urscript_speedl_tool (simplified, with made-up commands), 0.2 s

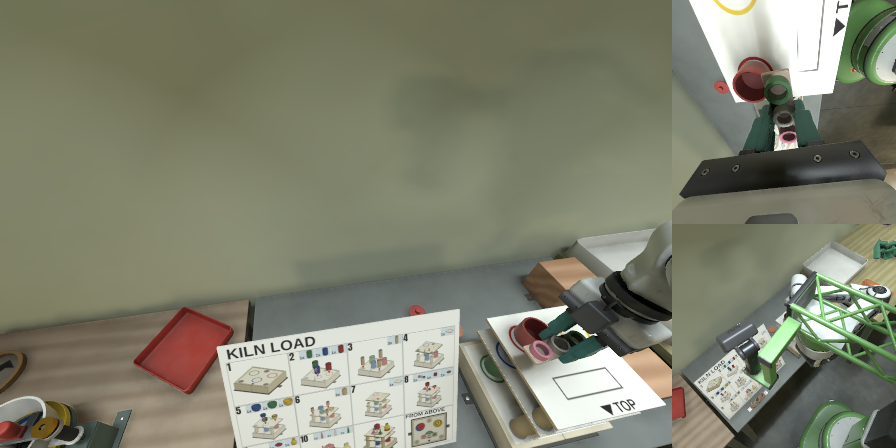R 379 433 179, -17 98 -4, 24 0 -97, 29. Base. Camera 1487, 0 67 75, 100 0 0

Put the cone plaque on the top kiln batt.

speedl(in_tool([0.181, 0.116, 0.064, 0.03, 0.01, 0.19]), a=5)
rq_move(201)
set_base([0.000, 0.000, 0.00])
